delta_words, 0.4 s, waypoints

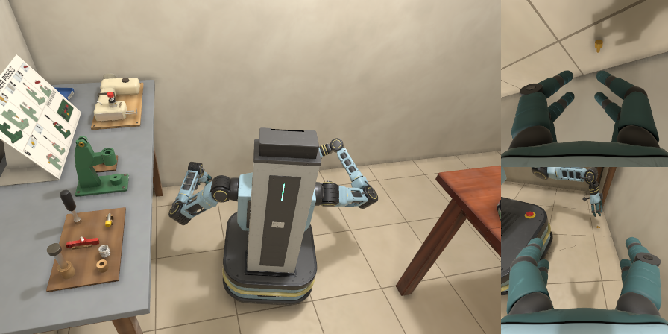R 305 1146 1370, -89 46 -4, -12 -15 98, 112, tips 19 -66 131, 19 66 131, -19 66 131, -19 -66 131. L -225 1406 1449, 11 89 45, -97 0 23, 32, tips 19 24 131, 19 -24 131, -19 -24 131, -19 24 131. Base. Camera 1574, 3 66 75, 100 -4 0

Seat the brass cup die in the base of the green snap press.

R right 0 tipaway 0 L left 34 down 59 away 9 tipnear 2 ccw 1 tipleft 1 open 1t500499500i500499500m500500500r500500500 B500500500
